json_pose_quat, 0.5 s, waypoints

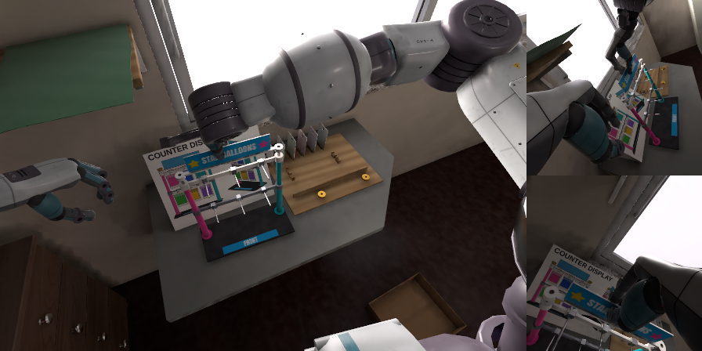R 633 315 388, 9 -2 -100, 99 6 9, 0, tips 22 48 153, 31 64 155, 6 67 154. L 508 584 419, 15 -14 -98, -69 70 -21, 24, tips 21 -35 153, 30 -80 155, 6 -80 155. Base. Camera 132 279 865, 63 -9 -77, -21 -98 -5
{"right": {"position": [0.633, 0.315, 0.388], "rotation": [0.041, 0.685, 0.727, 0.025], "gripper": 0.000, "thumb": [0.022, 0.048, 0.153], "index": [0.031, 0.064, 0.155], "middle": [0.006, 0.067, 0.154]}, "left": {"position": [0.508, 0.584, 0.419], "rotation": [0.043, -0.379, 0.920, -0.094], "gripper": 0.024, "thumb": [0.021, -0.035, 0.153], "index": [0.030, -0.080, 0.155], "middle": [0.006, -0.080, 0.155]}, "base": [0.000, 0.000, 0.000]}

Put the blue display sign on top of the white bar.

{"right": {"position": [0.631, 0.314, 0.386], "rotation": [0.042, 0.685, 0.727, 0.025], "thumb": [0.026, 0.070, 0.145], "index": [0.029, 0.049, 0.148], "middle": [0.006, 0.061, 0.151]}, "left": {"gripper": 0.025, "thumb": [0.022, -0.035, 0.153], "index": [0.030, -0.081, 0.155]}}
